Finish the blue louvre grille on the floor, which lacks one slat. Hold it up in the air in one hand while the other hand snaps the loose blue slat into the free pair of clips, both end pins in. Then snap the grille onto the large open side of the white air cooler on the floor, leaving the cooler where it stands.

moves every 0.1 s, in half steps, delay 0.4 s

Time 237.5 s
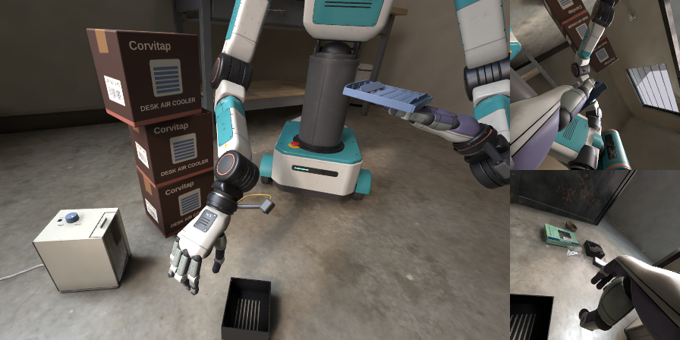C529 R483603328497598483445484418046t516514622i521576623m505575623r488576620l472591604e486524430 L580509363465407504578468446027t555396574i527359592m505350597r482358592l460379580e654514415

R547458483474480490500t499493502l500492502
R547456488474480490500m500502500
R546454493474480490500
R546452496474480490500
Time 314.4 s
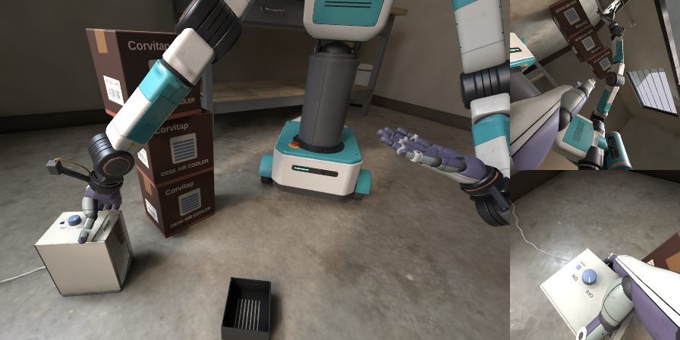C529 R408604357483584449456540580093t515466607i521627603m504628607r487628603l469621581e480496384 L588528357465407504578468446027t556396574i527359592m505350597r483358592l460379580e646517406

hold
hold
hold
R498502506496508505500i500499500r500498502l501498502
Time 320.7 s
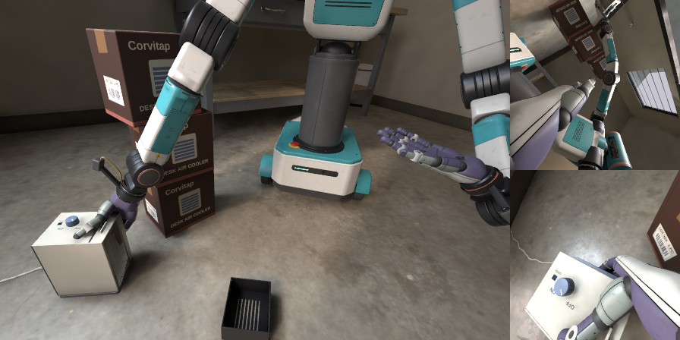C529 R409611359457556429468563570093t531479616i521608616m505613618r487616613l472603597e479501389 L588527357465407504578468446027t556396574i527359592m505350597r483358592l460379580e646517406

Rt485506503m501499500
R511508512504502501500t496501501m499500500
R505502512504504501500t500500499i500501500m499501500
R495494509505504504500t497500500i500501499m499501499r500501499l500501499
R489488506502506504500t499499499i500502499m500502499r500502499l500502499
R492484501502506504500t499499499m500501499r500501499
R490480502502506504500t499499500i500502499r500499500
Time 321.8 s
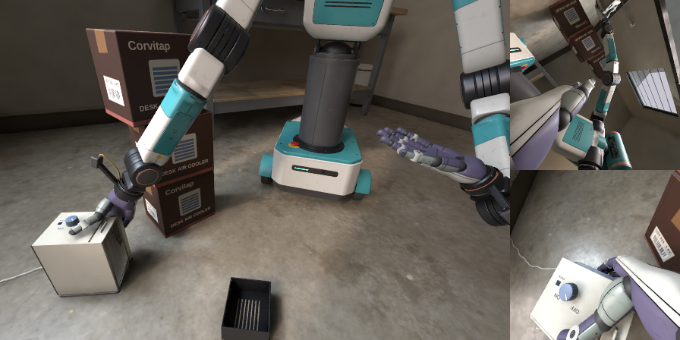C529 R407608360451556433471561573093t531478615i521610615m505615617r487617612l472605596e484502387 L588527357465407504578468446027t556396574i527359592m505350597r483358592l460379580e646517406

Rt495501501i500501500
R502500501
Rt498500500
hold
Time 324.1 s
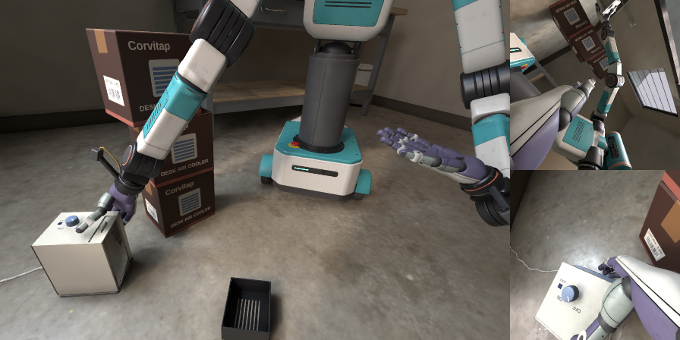C529 R408605361451556434475564573093t515480617i521613613m505615617r487615613l472610592e486498383 L588528357465407504578468446027t556396574i527359592m505350597r483358592l460379580e646517406

Re516514506
hold
Re521520513
Re527526518
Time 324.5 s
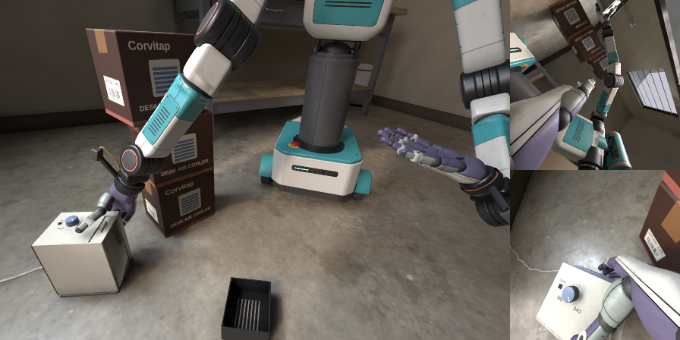C529 R408605361451556434475563573093t515480617i521613613m505615617r487615613l472610592e488499384 L588528357465407504578468446027t556396574i527359592m505350597r483358592l460379580e646517406

hold
hold
hold
hold
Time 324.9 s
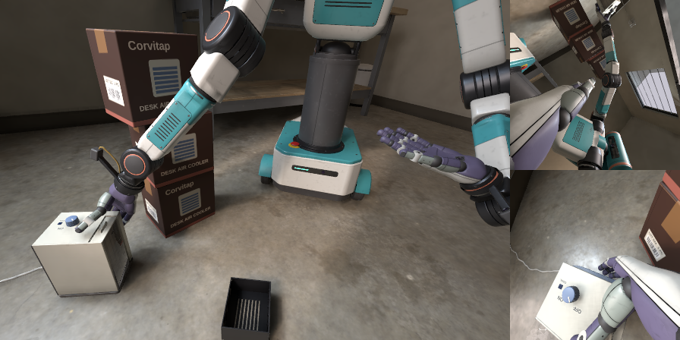C529 R408605361451557434475563573093t515480617i521613613m505615617r487615613l472610592e491502385 L588528357465407504578468446027t556396574i527359592m505350597r483358592l460379580e646517406

R494502500496502502500t500498499i500502499m499502499r500502499l500502499
R492506501493502502500
R492508503492504503500t500499499
R493508502492504503500
R490510502492504503500
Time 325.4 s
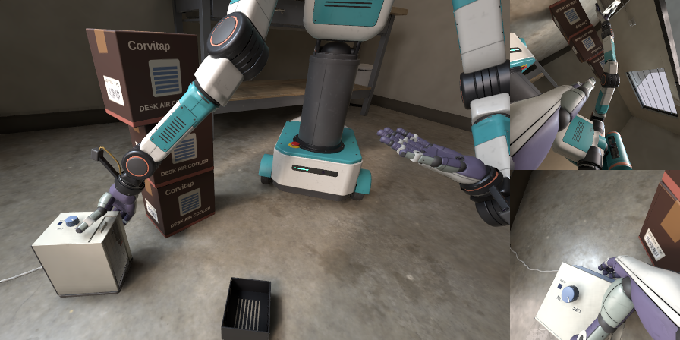C529 R408605361450556434475564573093t515480617i521613613m505615617r487615613l472610592e493504387 L588528357465407504578468446027t556396574i527359592m505350597r483358592l460379580e646517406

R492510501492502503500
R494508500493502502500
R496506499496502502500
R496504499496502502500
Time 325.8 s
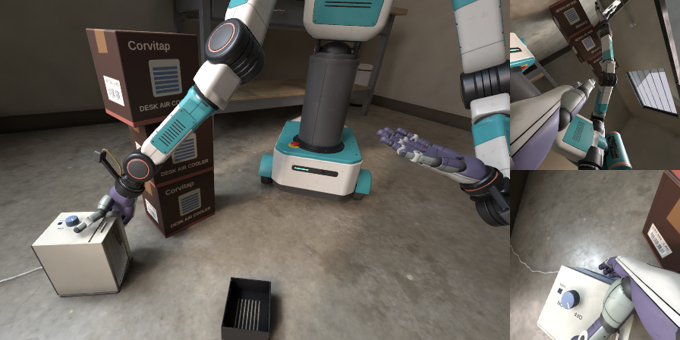C529 R405607361447550432475568569093t515479616i522615612m504616616r487617612l472612590e491507391 L588528357465407504578468446027t556396574i527359592m505350597r483358592l460379580e646517406

hold
hold
R500500500
hold
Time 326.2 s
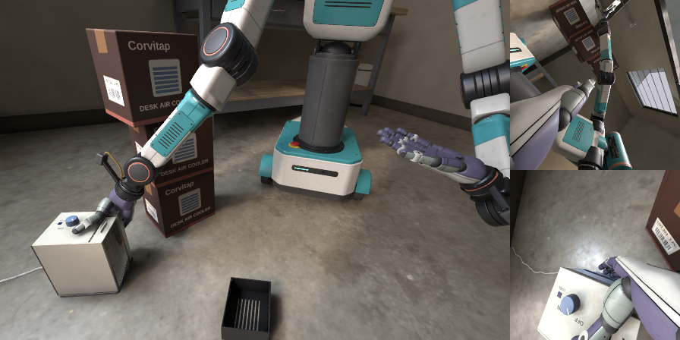C529 R404609361445547431475570567093t515479616i522615612m504617616r487617612l472612590e488509394 L588528357465407504578468446027t556396574i527359592m505350597r483358592l460379580e646517406

hold
hold
R498498499499500502500
R501498496497498500500t501499500
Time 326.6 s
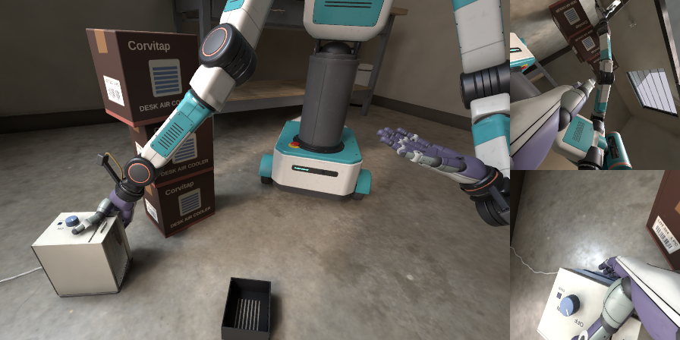C529 R404609361445546430475571566093t515479616i522615612m504617616r487617612l472612590e488509394 L588528357465407504578468446027t556396574i527359592m505350597r483358592l460379580e646517406

R502500494
R502500494497498500500
hold
R501498498t499501500
R500498497498500499500
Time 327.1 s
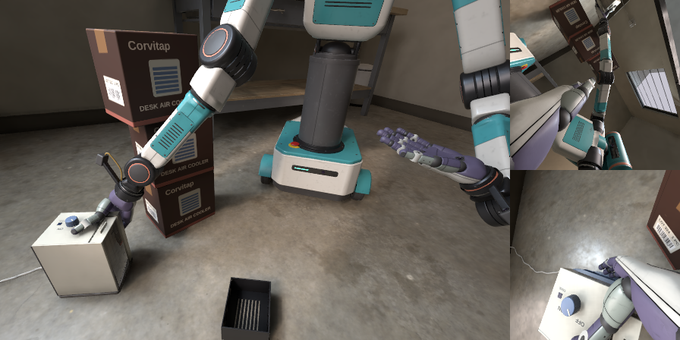C529 R404609361446546430475571566093t515478616i522615612m504617616r487617612l472612590e488510395 L588528357465407504578468446027t556396574i527359592m505350597r483358592l460379580e646517406

R501498498
R500498500
R501498498499498502500
hold
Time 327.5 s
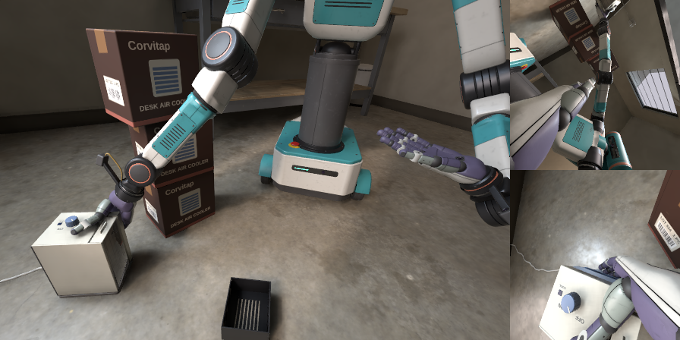C529 R404609360446545429474572565093t515478616i522615612m504617616r487617612l472612590e489510396 L588528357465407504578468446027t556396574i527359592m505350597r483358592l460379580e646517406

Rr500498501
hold
hold
R499498502
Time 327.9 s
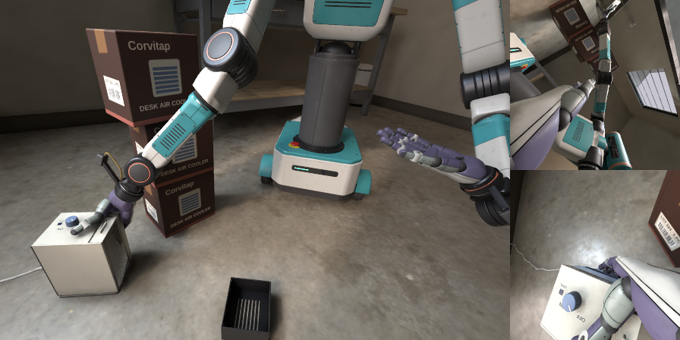C529 R405608360446544428474572564093t515479616i522615612m504617616r488618612l472612590e490511396 L588528357465407504578468446027t556396574i527359592m505350597r483358592l460379580e646517406

R497498503
R499498504503502500500r500498501
R499498504t500501501i500497501m500498501l500499501
R499492502506498500500t500504502i500496502l500498502
R499490504511496499500t501514505i499491504m500495501r500499501l500496503
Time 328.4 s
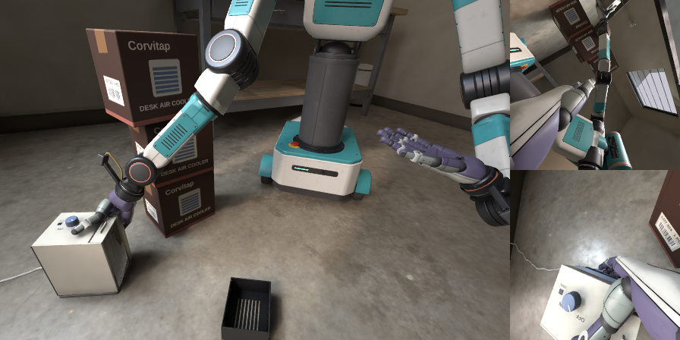C529 R405608360446544428474573564093t515479616i522615612m504617616r488617612l472612590e490511397 L588528357465407504578468446027t556396574i527359592m505350597r483358592l460379580e646517406

R499488502513496501500t501502501i500497502m500497502r500498502l500498502
R499490502511496499500t500501501i500498502m500496503r500496503l500496503
R499492502511496499500t500495498i500499501r500494503l500497503
R500494500510498498500t500502500i500497501m500499500
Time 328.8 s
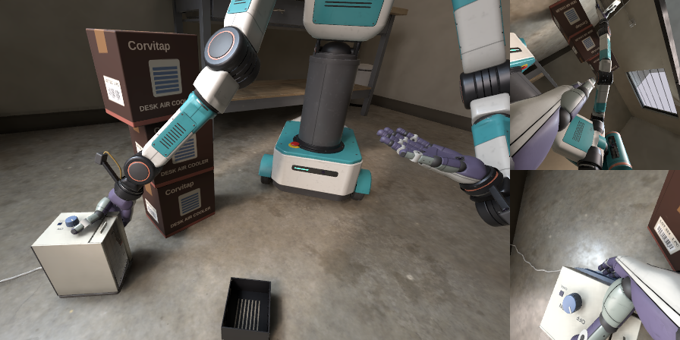C529 R404608361447547429474570566093t514481617i521612614m504615617r488616613l472611592e490510395 L588528357465407504578468446027t556396574i527359592m505350597r483358592l460379580e646517406

R498496499508498499500t501523504i500487504m500493501
R501498498506498500500t500501501i500500501m500499501r500499501
R501498498503498500500t500502501i500501500m500500501r500498502l500498501
R502500501503498500500t499500500i500502499m500502500r500496503l500497502e483484493
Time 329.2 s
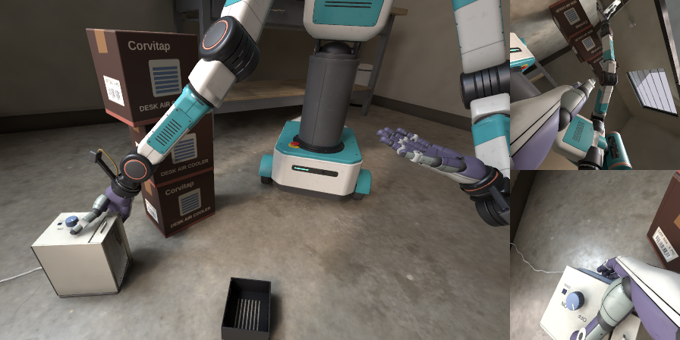C529 R404606361449553432472564571093t515484618i521608616m504611620r488611616l472606595e489506390 L588528357465407504578468446027t556396574i527359592m505350597r483358592l460379580e646517406

R501498498503500500500t498497500i500502499r500501500l499500500e481484491
Ri500502499r500501499l500501499e494492495
Rr500502498
Rt498498499
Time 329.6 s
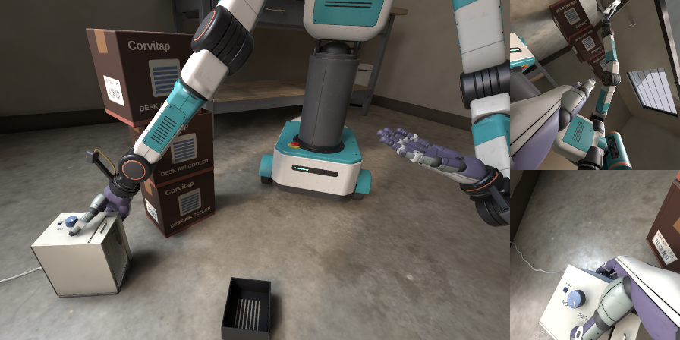C529 R404606361450556434471561573093t517488620i521606618m504609621r488609618l472604596e485502387 L588528357465407504578468446027t556396574i527359592m505350597r483358592l460379580e646517406

Rt498499500
R502502501t499500500
R503504503500498500500t500501500
R503506503t500502500
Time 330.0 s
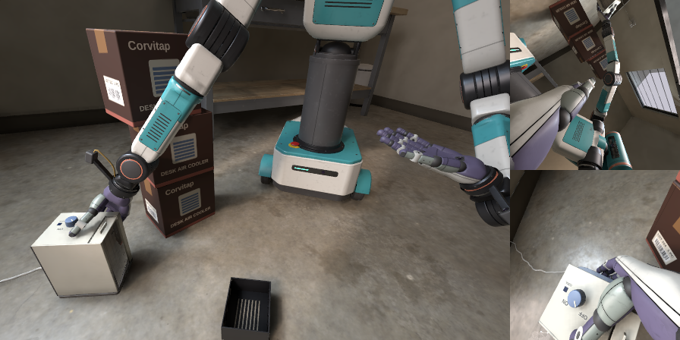C529 R404606360450556434471561574093t515485620i521607617m504609620r488609617l472605596e483500386 L588528357465407504578468446027t556396574i527359592m505350597r483358592l460379580e646518406

R505510504500498500500
R502510504500498500500t498503501
R503510505502496501500t496504501
R506512505t495506501
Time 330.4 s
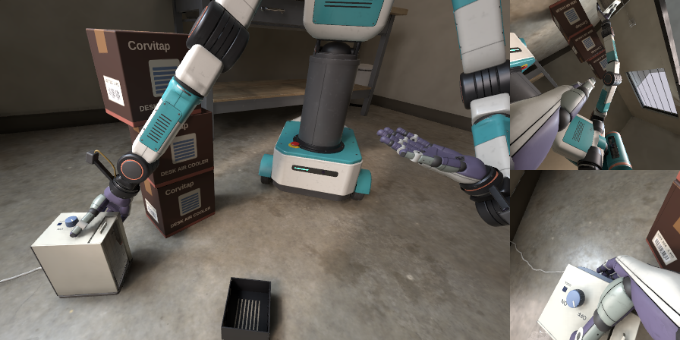C529 R405607361451556434470561574093t516484620i521607617m504609620r488610617l472605596e483501387 L588528357465407504578468446027t556396574i527359592m505350597r483358592l460379580e646518406

R508512507503498500500t492507502
R508512507503498500500t489509502
R508510509t487511502
R508508509506498500500t485514503
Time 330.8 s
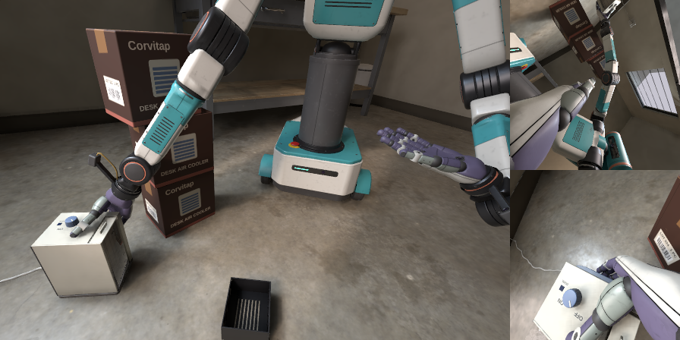C529 R405608361452555432468561572093t521481619i521607617m504609620r488610617l472605596e483503389 L588528357465407504578468446027t556396574i527359592m505350597r483358592l460379580e646518406

R509508511t482516503
R509508511506498500500t479517503
R508506512t477519503
Rt475520503
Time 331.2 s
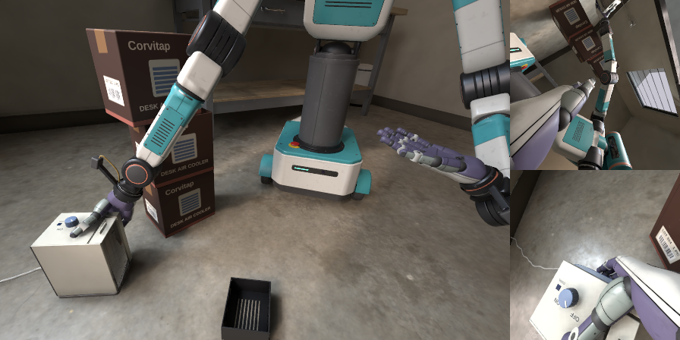C529 R405610360452554431468562571093t526479617i521607617m504609620r488610617l472605596e482504391 L588528357465407504578468446027t556396574i527359592m505350597r483358592l460379580e646518406

Rt473522503
Rt472524503
Rt470524502
R511504518511500499500t468525502
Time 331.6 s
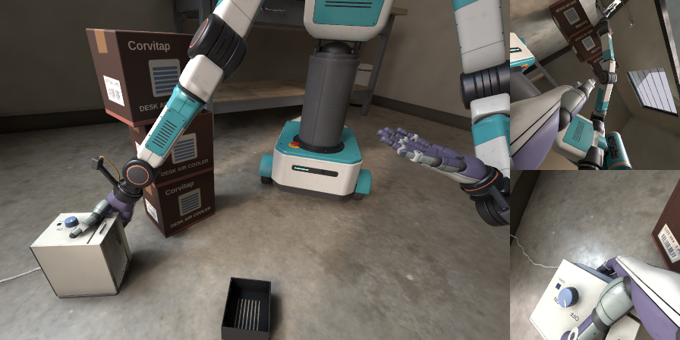C529 R405610360453553429467564570093t527479617i521607617m504609620r488610617l472605596e482506393 L588528357465407505578468446027t556396574i527359592m505350597r483358592l460379580e646518406

Rt467525501
R511506518t467526501
R514508518510500501500t466526501
R515510519508498499500
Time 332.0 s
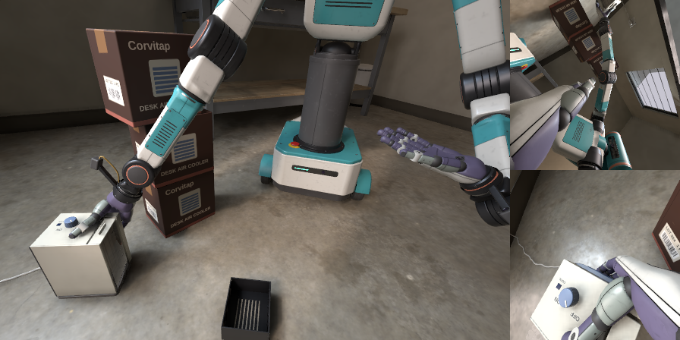C529 R405610359453552429467564569093t525479617i521607617m504609620r488610617l472605596e482506394 L588528357465406505578468446027t556396574i527359592m505350597r483358592l460379580e646518406

R515512519
R515510519508500499500m500500501r499499501
R518512519508500499500
R518512519508498499500m500499501
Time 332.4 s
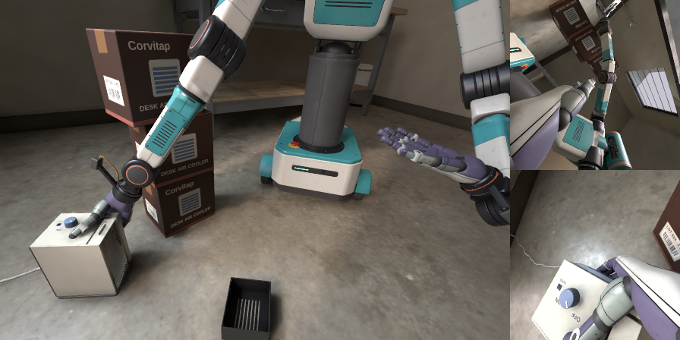C529 R405610359453551428467565568093t525479617i521607617m504609620r488610617l472605596e483507395 L588528357465406505578468446027t556396574i527359592m505350597r483358592l460379580e646518406

R520514517508498499500
R518516516507498501500t467527501
R518516516r499497501
Rm500498500
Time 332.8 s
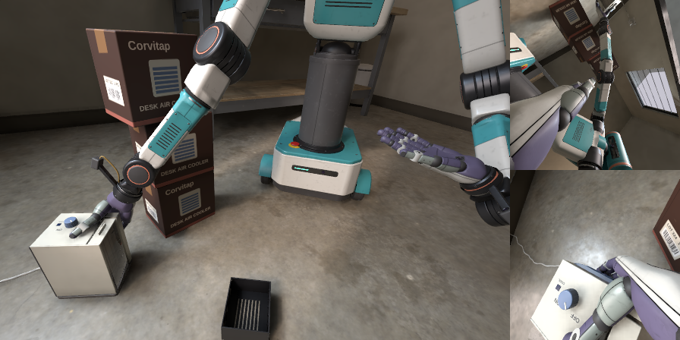C529 R405610359453550427468567567093t524479617i521607617m504610621r488611617l472605596e484509396 L588528357465406505578468446027t556396574i527359592m505350597r483358592l460379580e646518406

hold
R519518514
Rr500497501
hold
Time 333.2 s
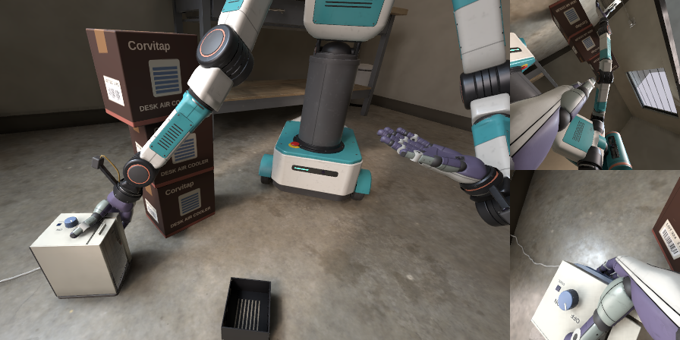C529 R405610359453550428469567567093t522479617i521607617m504610621r488611617l472605596e486510396 L588528357465407505578468446027t556396574i527359592m505350597r483358592l460379580e646518406

hold
R519520511507496498500t469527501m499498501
R521522510505496497500
R522524511
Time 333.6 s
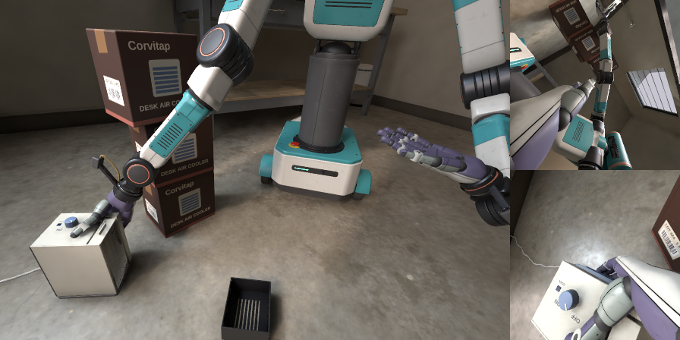C529 R405610360453551428469567567093t522479617i521607617m504609621r487610617l472605596e486509395 L588527357465407505578468446027t556396574i527359592m505350597r483358592l460379580e646518406

R523524510505494497500r499496502
R525524508505496497500t469528501
R525524508505496497500m499498500
R526526507505496497500
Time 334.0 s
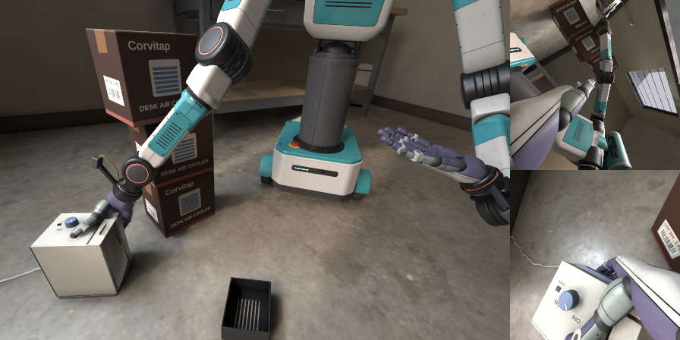C529 R405610359453551428470568567093t522479617i521607617m504609621r488610617l472605596e485509396 L588527357465407505578468446027t556396574i527359592m505350597r483358592l460379580e646517406

R526526507r498495502
Rt469529501m498497501r497494502
hold
Rm498496501r497493503
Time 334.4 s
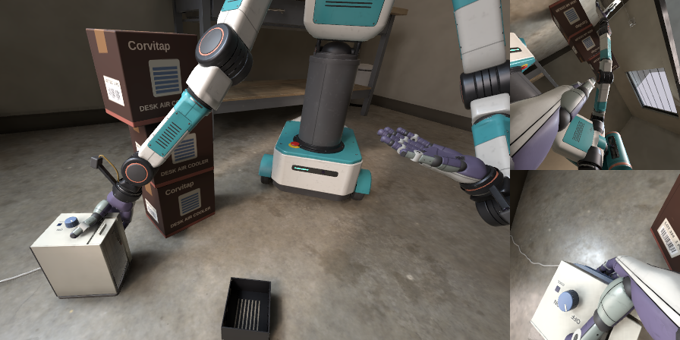C529 R405610359454551427471569566093t522479617i521607617m505610621r489611617l472605596e485509396 L588527357465406505578468446027t556396574i527359592m505350597r483358592l460379580e646518406

Rt469530501r496493503
Rm498495501r496492503
Rm498495502
Rr496491503
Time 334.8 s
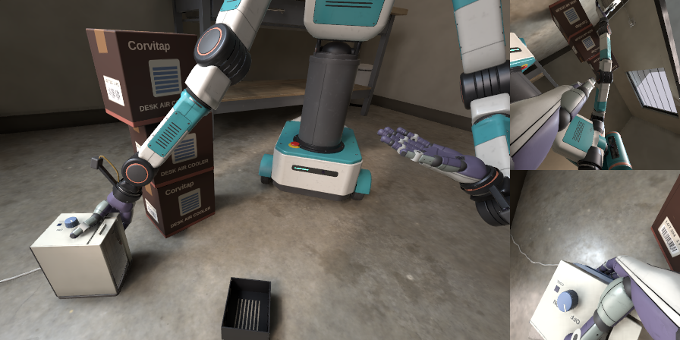C529 R405611359454550427471569566093t523478617i521607617m504611620r489611616l472605596e484510397 L588527357465406505578468446027t556396574i527359592m505350597r483358592l460379580e646518406

R526522507505500497500t469531501m498494502r496491504
R526522507504502495500
R527522505503502497500r496490504
R527522505503502497500m498493502
R526522504501502496500t471531501r496489504
R527522502500502494500r496488504
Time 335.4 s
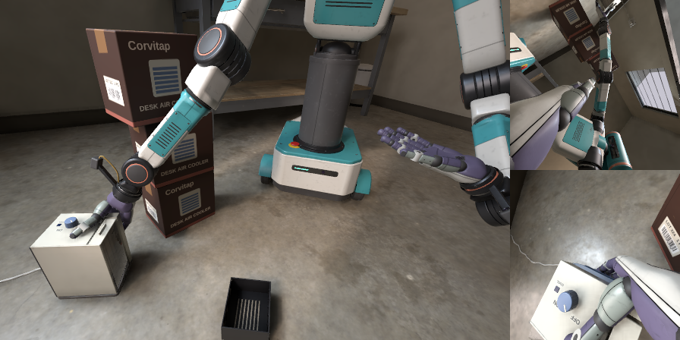C529 R405611359454550427471570566093t522478617i521607617m504611620r488612616l472605596e484510397 L588527357465406505578468446027t556396574i527359592m505350597r483358592l460379580e646518406

R527522502498504496500t473531501m498492502
Rm498491502r495487505
R527524500498502496500t475531501r495486505
R527524500497502495500t476531501m498490502r495485505
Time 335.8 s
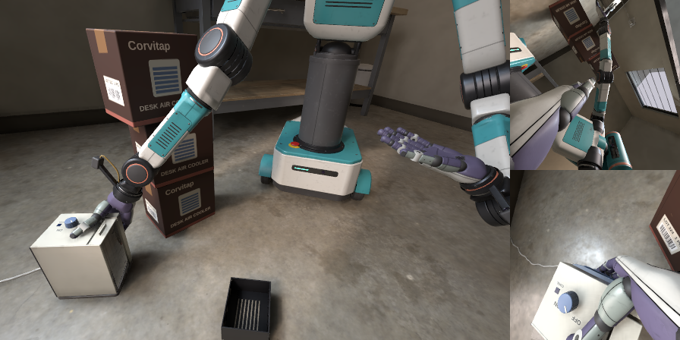C529 R405610359452549427473571565093t519479617i521607617m504611620r488612616l472605596e485509396 L588527357465406505578468446027t556396574i527359592m505350597r483358592l460379580e646518406

Rt477530501r495484505
Rt479530502m498489502r494483506
Rt480530502r494482506
Rm497488502
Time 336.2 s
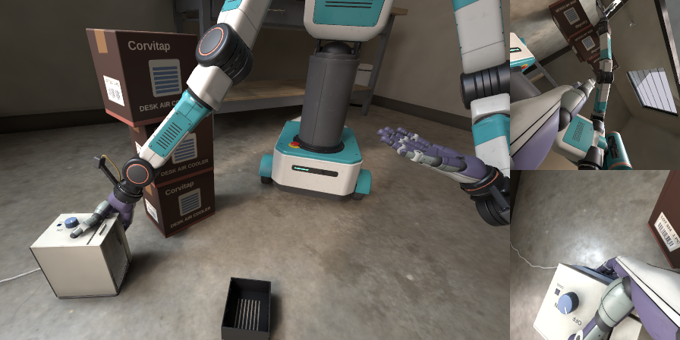C529 R405610359449548428475572565093t517479617i521607617m505612620r489613616l472605596e485509396 L588527357465406505578468446027t556396574i527359592m505350597r483358592l460379580e646518406

Rt481530502r494481506
Rt482529502
Rm498488502r494480506
Rt483529503r494479506
Rt500506503m500499500r499497501
Rt500507503i500499501m500498501
Rt497509504i500498502m499497502r499497502
Rt492512505i500497502m499495503r498495503l500498502
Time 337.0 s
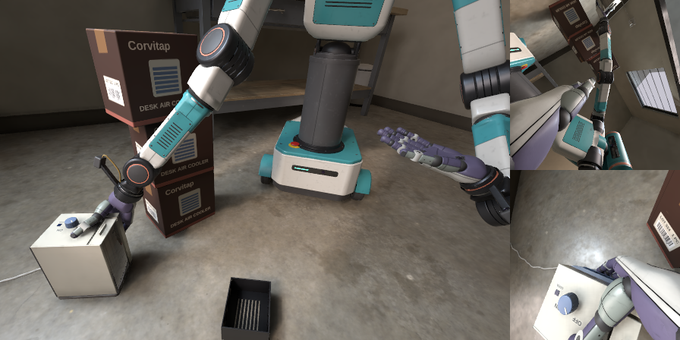C529 R405610359449548428475572565093t517480617i521607617m504610620r489612616l472605596e486509395 L588527357465407505578468446027t556396574i527359592m505350597r483358592l460379580e646518406

R514514499t491513505i500497501m498494502r498495503l500496503
Rm498494502r498493503
Rt490515505r498492503l500498501
Rt488518506m498493502r497491504
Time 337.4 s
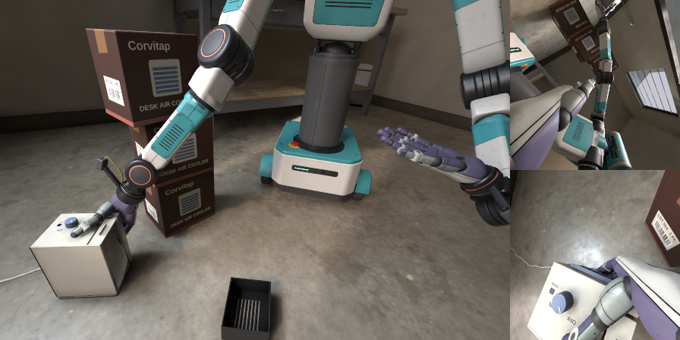C529 R407611359450548428476572565093t525477617i521606618m506611621r490613616l472605596e486510396 L588527357465407505578468446027t556396574i527359592m505350597r483358592l460379580e646518406

Rt487521506m497492502r497490504
R510510498500500500500t485524506m497491502r497489505
R507504501506500500500t484527506m497491502r496488505l499500501
R502496504510500501500t483527505m497490502r497487505
R499492507513498501500t482527505m499490502r498489504l500499501
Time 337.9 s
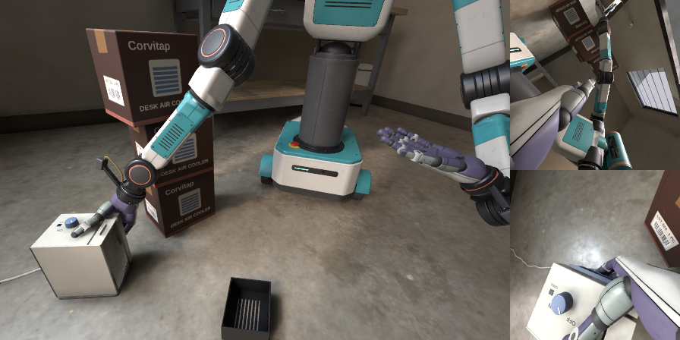C529 R407611360450549429477572566093t524476617i521604619m506610622r490612617l472602598e487509395 L588527357465407505578468446027t556396574i527359592m505350597r483358592l460379580e646518406

R502490507511498499500t483526505l500499500
R501484508510500501500t483524504r500490503e518486476
R499476510510500504500t484522503r501490503e530488475
R499470510510502506500t486519502m501496500r501491502e524482473
